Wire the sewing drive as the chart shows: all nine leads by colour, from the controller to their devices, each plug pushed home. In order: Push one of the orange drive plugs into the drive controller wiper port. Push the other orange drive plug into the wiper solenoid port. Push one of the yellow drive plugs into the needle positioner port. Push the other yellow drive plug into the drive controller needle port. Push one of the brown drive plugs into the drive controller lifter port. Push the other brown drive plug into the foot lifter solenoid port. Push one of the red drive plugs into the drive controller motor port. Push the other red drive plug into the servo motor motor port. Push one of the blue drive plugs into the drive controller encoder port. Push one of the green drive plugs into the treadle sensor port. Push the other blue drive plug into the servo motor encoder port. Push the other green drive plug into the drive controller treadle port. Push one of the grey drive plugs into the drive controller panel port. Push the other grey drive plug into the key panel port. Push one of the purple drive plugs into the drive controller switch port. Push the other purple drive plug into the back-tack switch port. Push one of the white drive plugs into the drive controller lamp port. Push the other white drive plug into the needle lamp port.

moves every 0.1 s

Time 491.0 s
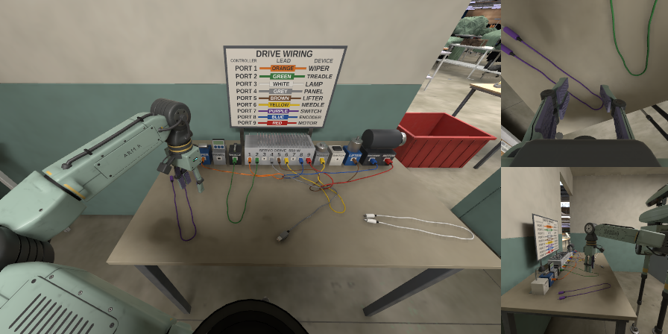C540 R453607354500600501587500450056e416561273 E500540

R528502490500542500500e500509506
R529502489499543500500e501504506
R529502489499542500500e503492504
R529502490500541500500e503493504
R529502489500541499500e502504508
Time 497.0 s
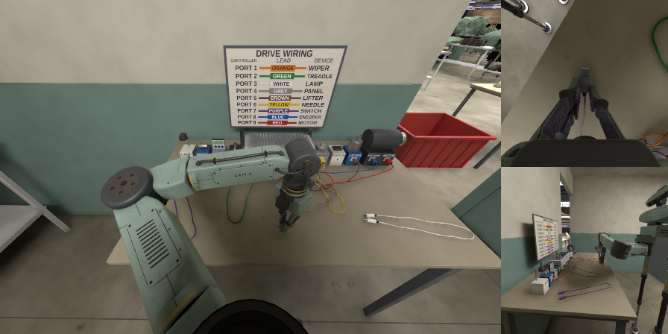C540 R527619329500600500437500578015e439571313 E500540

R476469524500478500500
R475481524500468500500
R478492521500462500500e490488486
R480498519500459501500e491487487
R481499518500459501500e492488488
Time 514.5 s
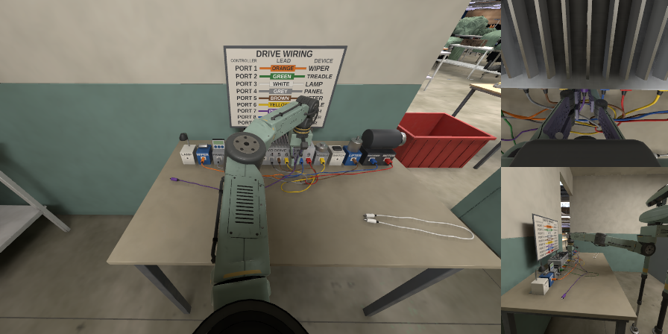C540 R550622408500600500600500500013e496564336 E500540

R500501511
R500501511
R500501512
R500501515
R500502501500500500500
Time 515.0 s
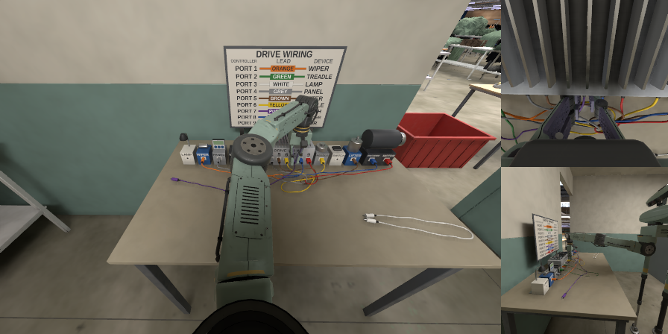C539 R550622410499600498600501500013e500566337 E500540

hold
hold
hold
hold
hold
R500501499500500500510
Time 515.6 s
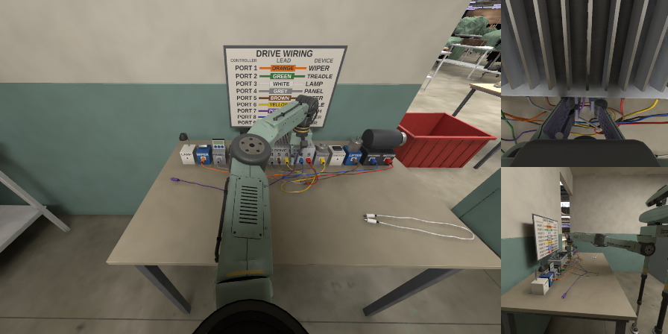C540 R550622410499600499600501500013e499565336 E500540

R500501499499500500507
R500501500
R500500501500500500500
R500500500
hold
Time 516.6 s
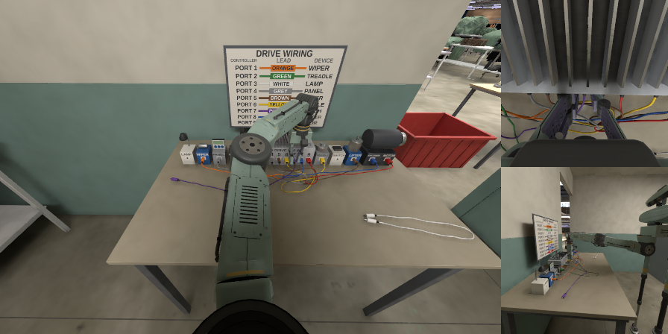C540 R550620409499600499600501500020e499565336 E500540

R500477491
R500475483e484481495
R500479467e469479493
R499487450e456480490
R499491440e453481487
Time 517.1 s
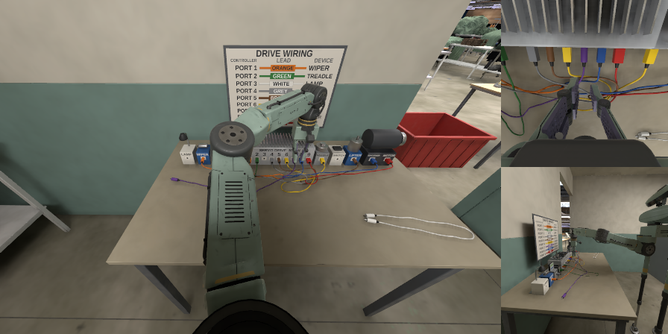C540 R550610395499600499600501500020e486555332 E500540

R499491437e460482485
R500491436e466487486
R499493451e476496491
R499497477
hold
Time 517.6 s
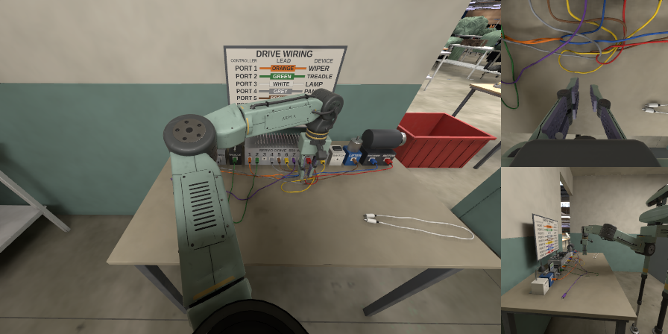C540 R550606370499600500600501500020e471550327 E500540

hold
hold
R500499496
R500500491
R500500486499500500500
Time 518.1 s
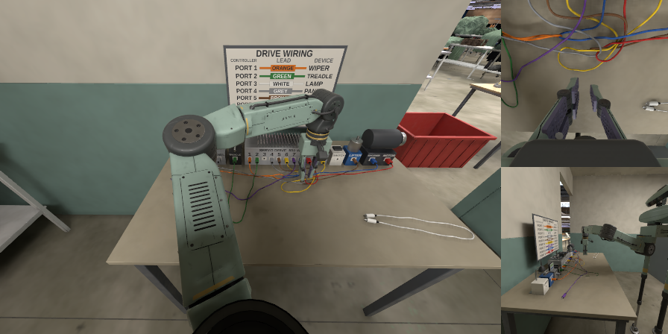C540 R550606367499600499600501500020e470550326 E500540

R500499485
R500499488
R500500493
hold
hold
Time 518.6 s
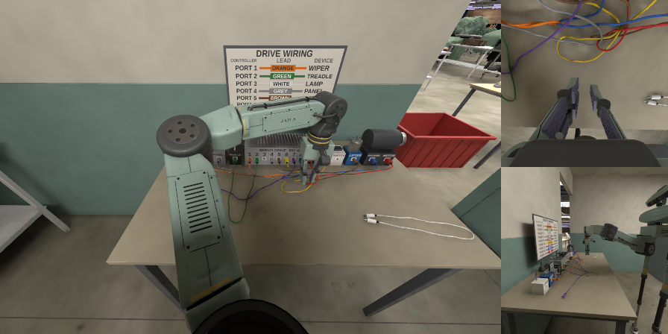C540 R550606362499600498600501501020e468549326 E500540

hold
B504500500
B516499500
B533498500
B545497500
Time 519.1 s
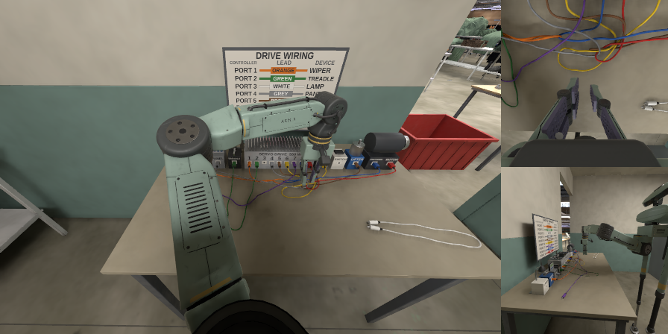C539 R550606362499600498600501501020e468549323 E500540

B549497500
B545497500
B533498500
B516499500
R500498498
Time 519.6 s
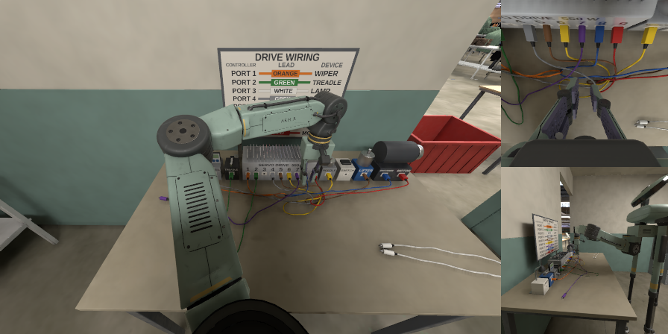C540 R550606362499600497600501501020e468549325 E500540

hold
hold
hold
hold
hold
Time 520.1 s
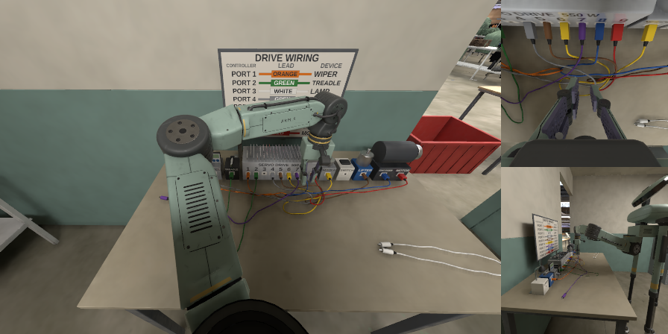C540 R550606362499600498600501501020e468549326 E500540

R491500498500499500536
R481500496501497500500
R467500494501494500500
R456500492501492500500e461497478
R447501493501488499500e455498471
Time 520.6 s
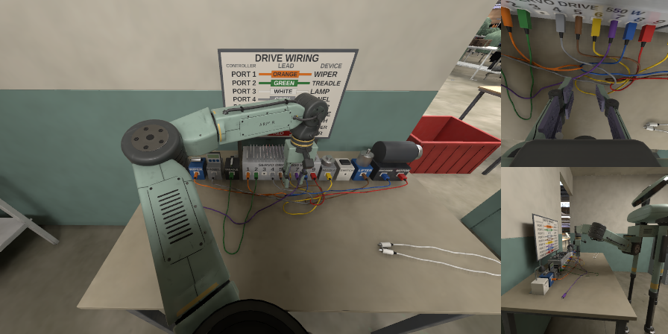C540 R534606359500600500599500510044e456549319 E500540

R442501495501485500500e455512473
R439503499500482500500
R438504501499480500500
R439503502499479500500
R440503502499479501500e472501467
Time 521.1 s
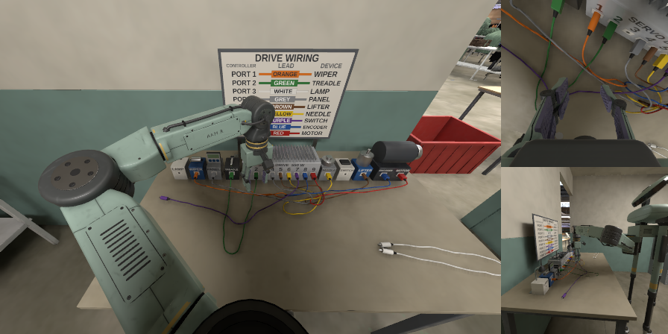C540 R501607359501600500590499545056e434554303 E500540

R441503502500479501500e476499467
R441503502500479501500e478501468
R439503502500478500500e480502468
R439503503500479500500e483502470
R439503503500479501500e486502473
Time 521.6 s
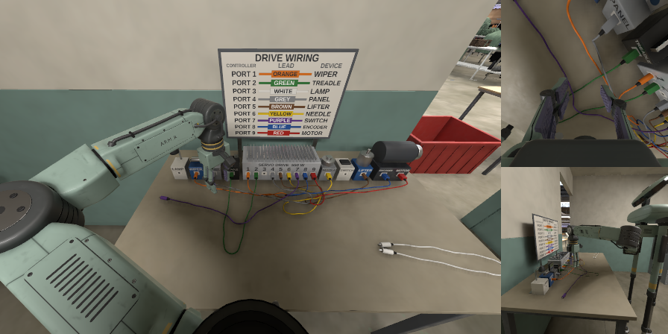C540 R469609360501600500566499575056e422555285 E500540

R439503503500479501500e489502477
R440503502500479501500e491502479
R441503502500479500500e493502483
R439505502500479500500e494502485
R441507502500481501500
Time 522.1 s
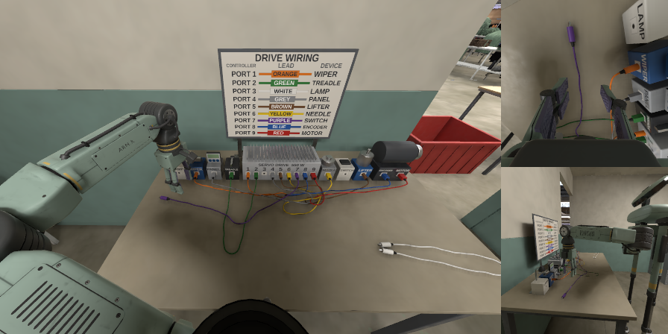C540 R437611362501600500532500595056e417557274 E500540

R449512501500486501500
R460516501500492501500
R471516501500496501500
R482513500e498505497
R490508500e499502498
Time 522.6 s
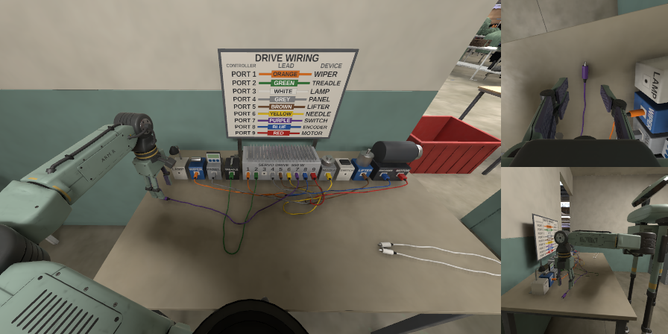C540 R420618362500600500521500598056e415562272 E500540

R495504500e500499499
R499502501
hold
R500500500500499500500
hold
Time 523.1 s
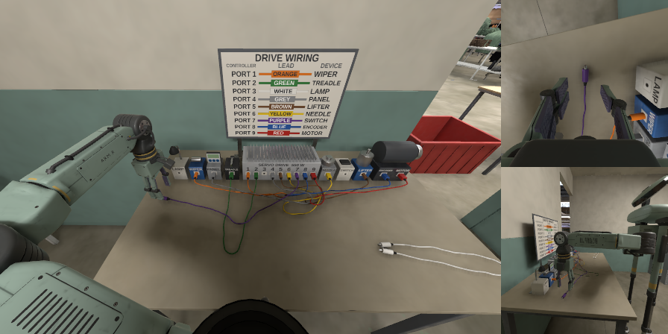C540 R419619362500600500520500598056e415561272 E500540

R500500500
hold
R500501500500501500472
R500505501501501501500
R500510501501501502500
R501517501500501502500
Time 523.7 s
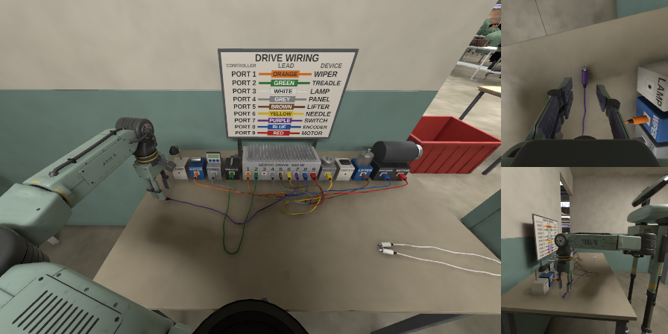C540 R419622362498600500521500598037e415562271 E500540

R501521501500501502500
R501520501
R500516500501501501500
R500510500
R499505499500500500500
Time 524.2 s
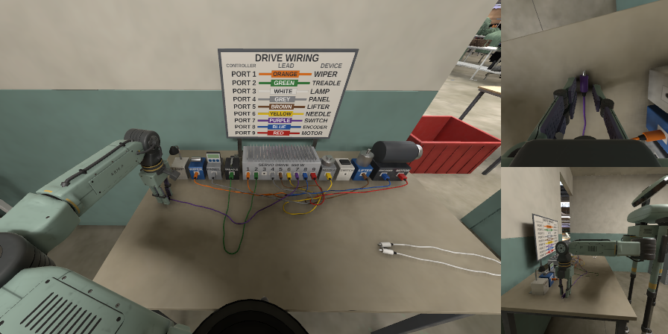C540 R419630362496600501523500597028e414567271 E500540

R500502500
hold
hold
hold
R500500500500500500472
hold
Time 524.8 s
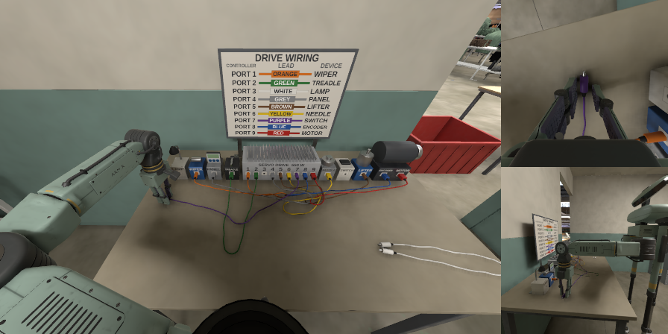C540 R419630362497600501523500597023e414567272 E500540

hold
hold
hold
hold
hold
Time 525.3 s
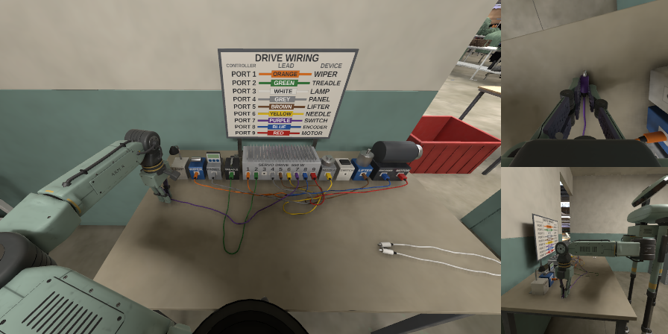C540 R419630362497600501523500597013e414567272 E500540

hold
hold
hold
R501491499500500499500
R504481499500500498500e502488500
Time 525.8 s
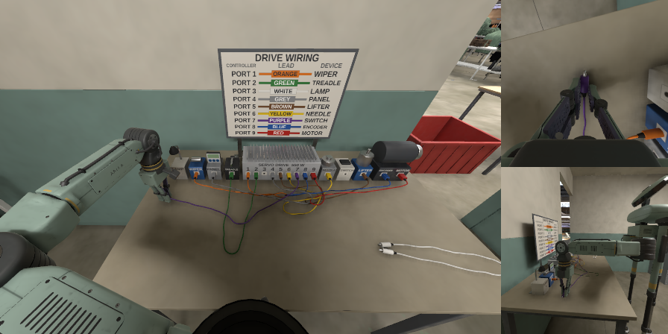C540 R419628362498600501523500597012e414567271 E500540

R515472498500502498500
R529468498499503498500
R543468496499505499500
R552472496499507499500e506483506
R558480497500509500500e507485510
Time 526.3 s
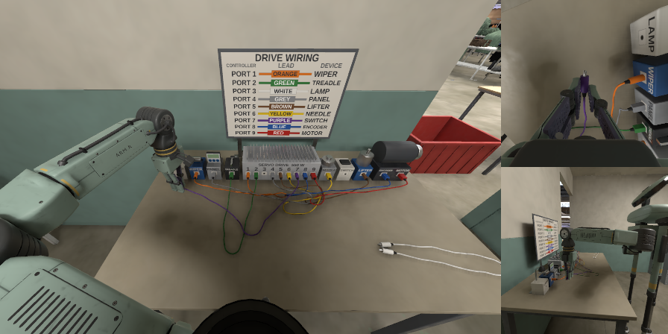C540 R437614361499600500530500595012e416558273 E500540

R560488500500511500500e508490516
R563495502500513500500e510494522
R564499502500514499500e512496526
R562501502500514499500e514497529
R561501502500514500500e516498531
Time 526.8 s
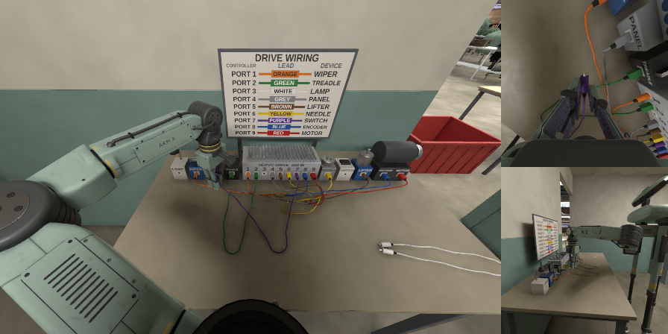C540 R470611361499600501551500586012e422554284 E500540

R562501503500514500500e519498533
R563501503500515500500e522498535
R561500502500514500500e525498535
R562501502500514500500e529499536
R563501503500514499500e532500536
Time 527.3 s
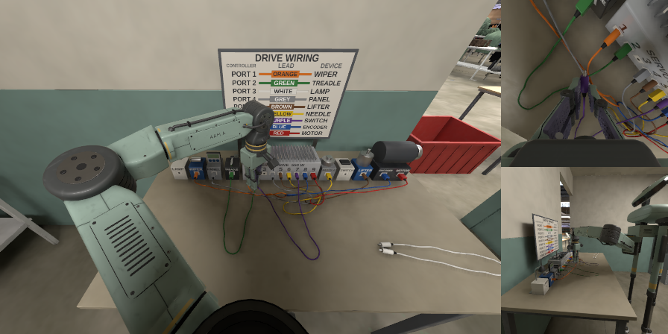C540 R506611363498600501574501568012e435553304 E500540

R561501503500514499500e534500534
R563500503501515500500e539500534
R562500503501514500500e542501532
R563501502501515499500e545501530
R561501502501514499500e546502526
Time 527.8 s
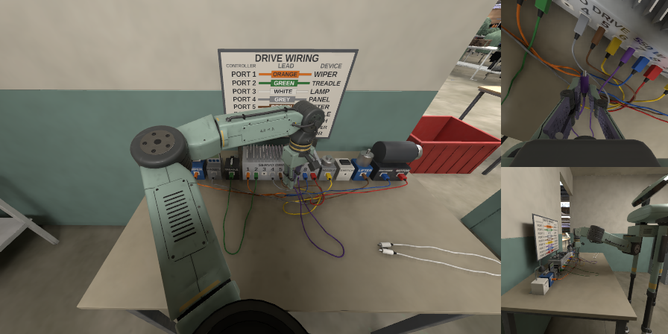C540 R540612364499600502589500545012e457553321 E500540

R562501503501514500500e549503524
R561501503501514500500e551504521
R562501503501514500500e554504518
R561500503501514499500e554505514
R560500503501514499500e555506510
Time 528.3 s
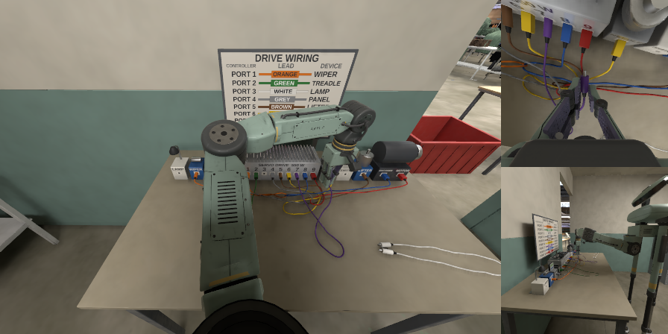C540 R573612365499600502598500521012e486555332 E500540

R562501503501515499500e557506506
R562505506501514500500e562510503
R555508510501513500500e557512499
R538517517501509499500e541514498
R517523523501504499500
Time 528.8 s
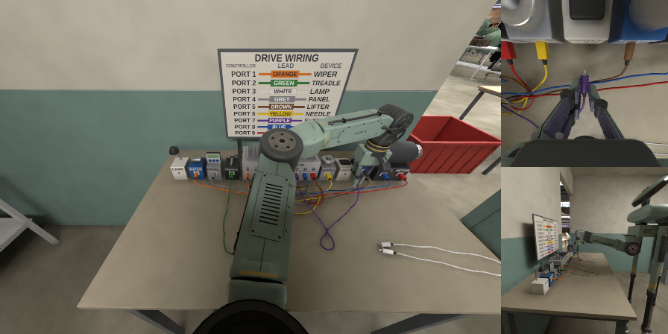C540 R600617371499600503600501499012e516560334 E500540

R503520521
R499513516
R499507510
R499503506
R499501503
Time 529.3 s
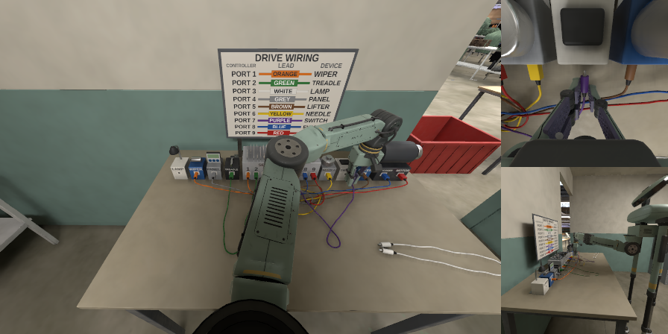C540 R600622377500600503600500499012e520565334 E500540

hold
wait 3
R499500501500499500500
R499500503
R499500504500499500500
R499500505500499500500
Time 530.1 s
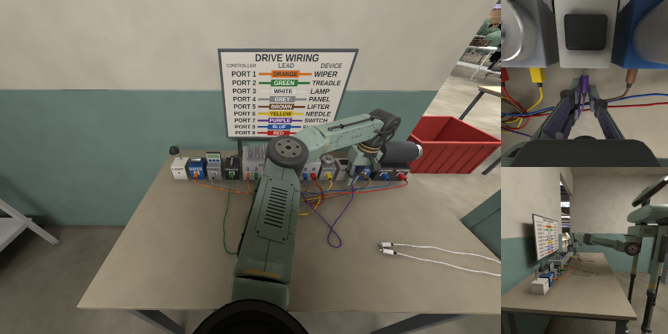C540 R600622378500600503600500500012e520565334 E500540

R499500506
R500500505
R501500505
R501499506
R500500506
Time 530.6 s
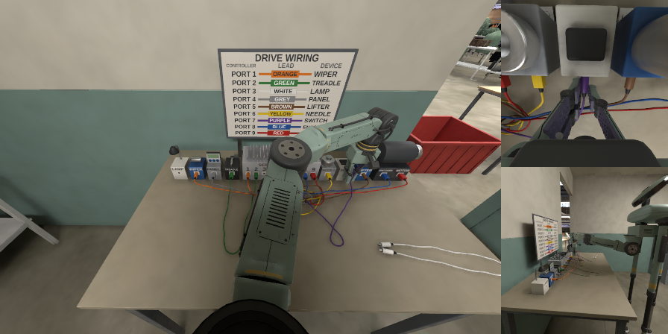C540 R600622381500600503600500500012e522566333 E500540

R500500507
R500500508
R500500510
R500500511
R500500512
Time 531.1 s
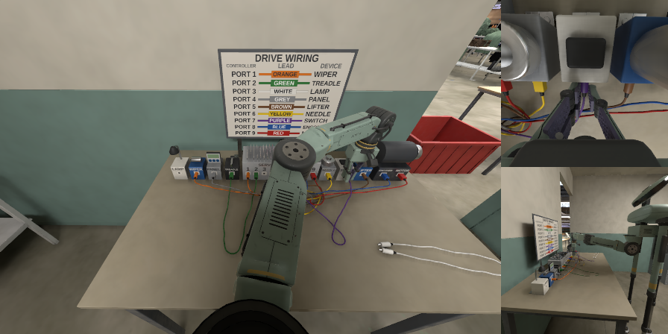C540 R600622383499600501600501500012e525567333 E500540

R500500512
R499500514
R499500514
R500501501500500500500
hold
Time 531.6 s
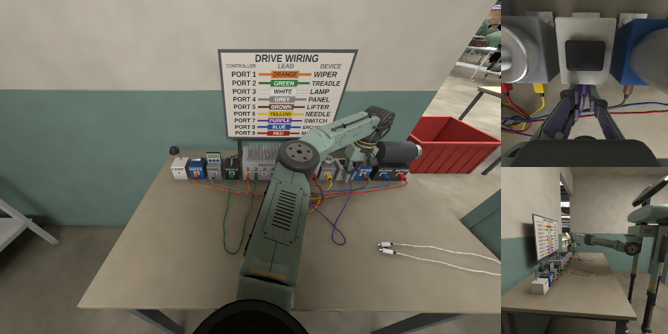C540 R600622383499600500600501501012e526568333 E500540

hold
hold
hold
hold
R500501501500500500510
R500501501500500500508
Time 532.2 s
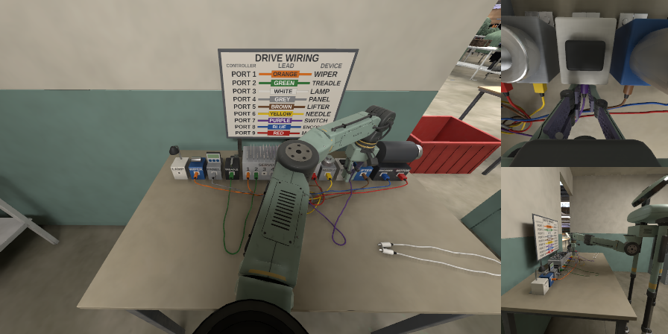C540 R600622383499600500600501501013e526567332 E500540

hold
hold
R500500500
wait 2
R500498500
R500495500
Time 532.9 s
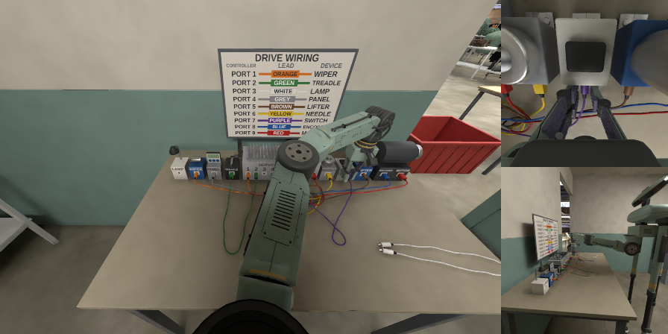C540 R600622383499600500600501501021e526567332 E500540

R500490499
R500484497
R500480494
R500480490
R500485491
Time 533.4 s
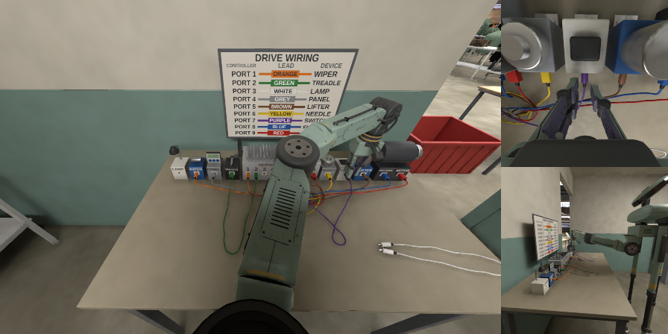C540 R600614380499600500600501500021e525564332 E500540

R500494495
hold
hold
R500500499500501500536
R500499492500504500500e496495501
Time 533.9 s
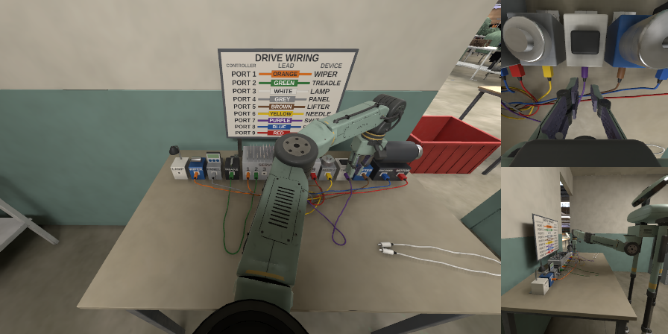C540 R600612379499600500600501500021e525563332 E500540

R501498483499509500500
R502497469499516499500
R502497460499522499500
R501497461498530500500e485497502
R502497465498538500500e491497501
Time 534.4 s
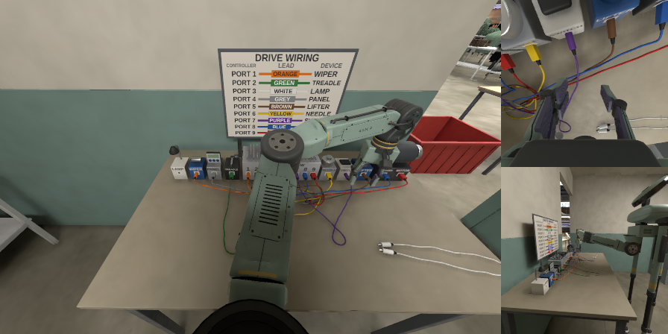C540 R601611363499600499594500466057e517561333 E500540

R502498473498542499500e493500501
R502499479499543499500e496502501
R502500484499542500500
R502500486499543500500
R502500488499543499500e499504501
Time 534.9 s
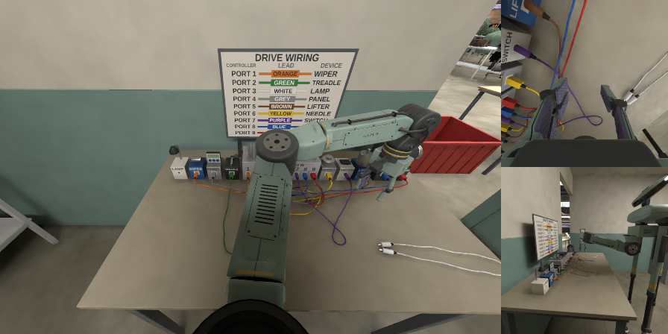C540 R602610353499600498550499413057e515562334 E500540

R502500489499543499500e501504501
R502499489500543499500e502504501
R502500489500543499500e501505501
R501500489500544499500e501504501
R502500489499543499500e500502500
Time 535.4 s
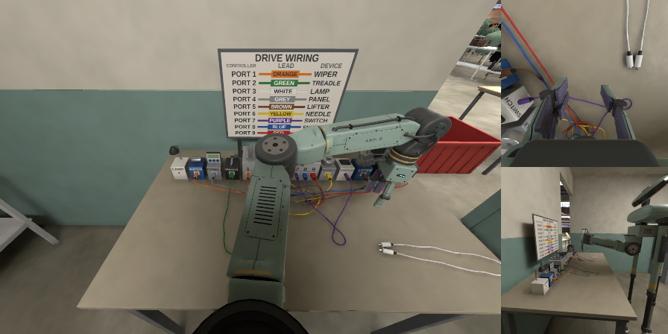C540 R603610346499600498464498407057e515564334 E500540

R502500489499544499500
R502500489500544499500
R502500489500543499500e503505501
R502500489500543499500e501501500
R502499488500544499500
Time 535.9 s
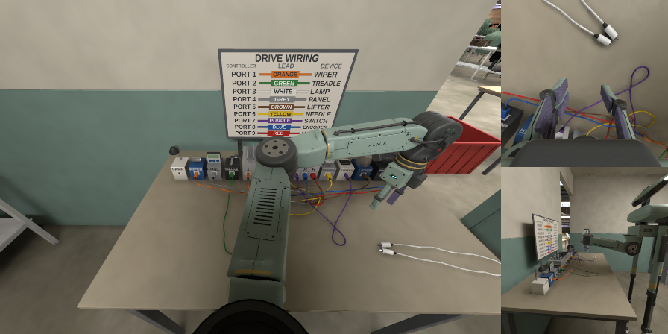C540 R604610340500600498408499461057e516566335 E500540

R501500489500543500500
R502500489499543500500e503504500
R502500489499544499500e502500500
R502499489499542499500e499492499
R501500489500542499500e499493499
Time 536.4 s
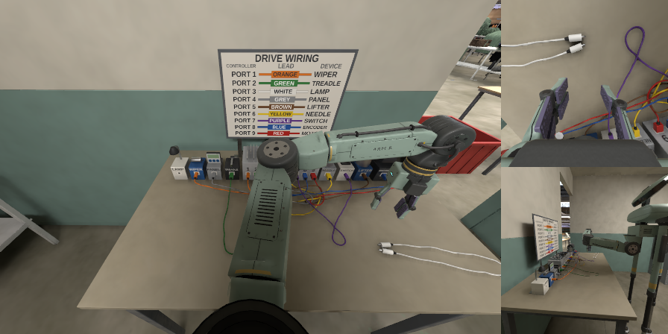C540 R605610334499600497408500539057e517567335 E500540

R502500489500543499500e501498499
R502501488499544499500e502504500
R502502486499543499500e504505500
R502505483500542499500e502508501
R502509480500536499500e503510501
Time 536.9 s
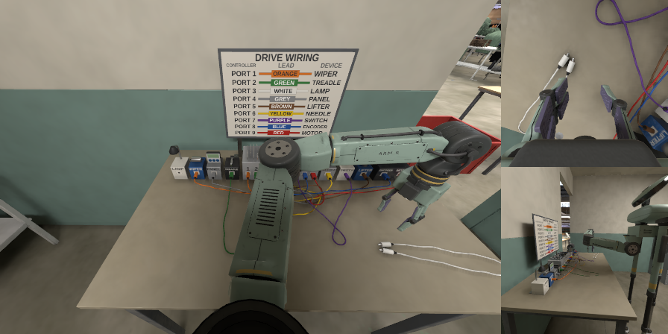C540 R606611327499600498463502593057e518568335 E500540

R503513478500530499500e506508500
R503514480500519500500
R502511484499509500500
R501508490499503500500
R500505495500501500500
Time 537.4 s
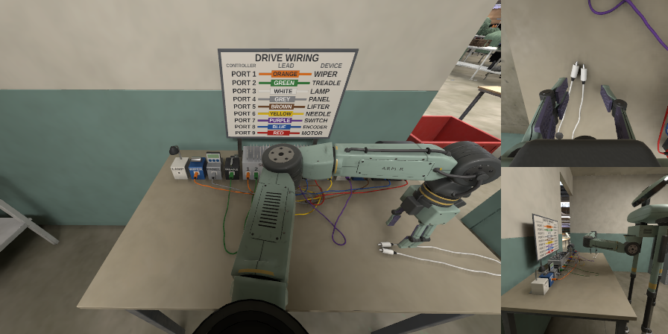C540 R607617318499600498494502600057e520572335 E500540

hold
hold
R500500500
hold
hold
R505503501500500501466
